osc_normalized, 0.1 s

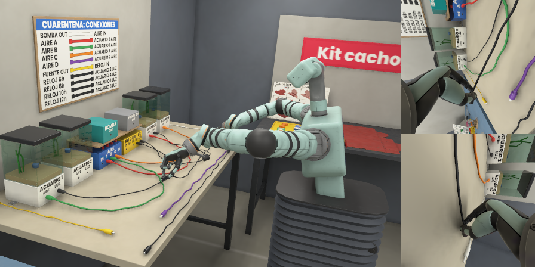R 607 -428 830, 4 -68 -73, 100 5 1, 0, tips 13 33 103, 13 49 104, 5 36 57. L 556 444 952, 4 70 -71, -100 6 0, 0, tips 13 -30 104, 14 -47 105, 6 -37 56. Base. Camera 76 1557 1501, 30 -91 -30, -94 -33 7

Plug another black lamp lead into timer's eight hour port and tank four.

[0.004, -0.001, 0.005, 0.000, 0.000, 0.000, 0.99, 0.000, 0.000, 0.000, 0.000, 0.000, 0.000, 0.000, 0.000, 0.000, 0.000, 0.000, 0.000, 0.000, 0.000, 0.000, 1.00, 0.000, 0.000, 0.000, 0.000, 0.000, 0.000, 0.000, 0.000, 0.000, 0.000, 0.000, 0.000]
